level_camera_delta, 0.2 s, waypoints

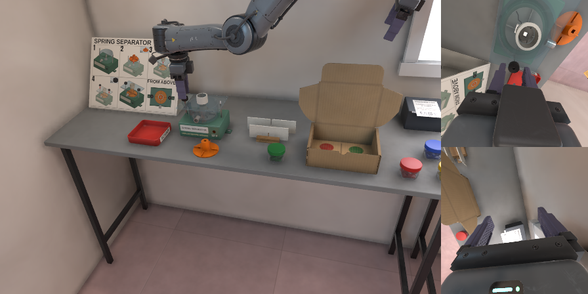R 512 362 1120, -22 94 26, 34 -17 92, 94. L -172 548 1142, 0 100 0, -13 0 -99, 38. Base. Camera 697, -4 57 82, 100 7 0

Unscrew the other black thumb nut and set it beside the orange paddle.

R500500500 L500508501 B500500500
